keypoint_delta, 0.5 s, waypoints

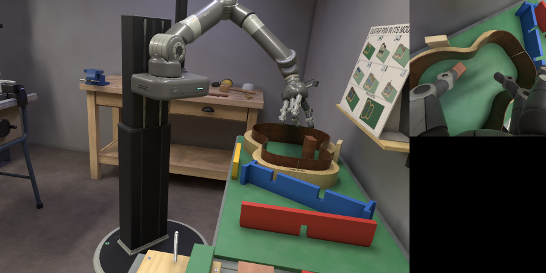R 431 319 1226, 25 83 -50, -73 -19 -66, 81, tips 0 -58 176, 30 124 158, 0 47 178, -30 122 160. Base. Camera 1346, 2 32 95, 100 -7 0

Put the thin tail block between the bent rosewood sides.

R609536516518497527558484486t500504500i500501500m500504500r500504497 B500500500
